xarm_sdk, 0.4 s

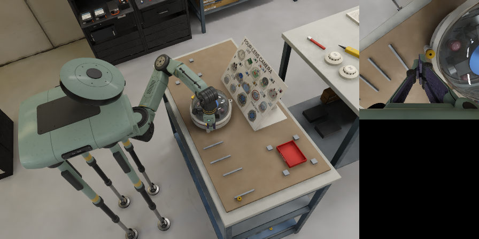R 567 -104 88, 0 0 -100, 49 87 0, 0. Base. Camera 304 -905 1312, 9 60 -80, 94 -32 -14
arm.set_servo_cartesian([567.4, -104.4, 88.3, 179.9, 0.0, 150.7])
arm.set_gripper_position(0)
base.move(0.0, 0.0, 0.0)

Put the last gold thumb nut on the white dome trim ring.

arm.set_servo_cartesian([566.3, -131.3, 105.1, 179.9, 0.0, 153.2])
arm.set_gripper_position(106)
base.move(0.1, 0.0, 0.0)
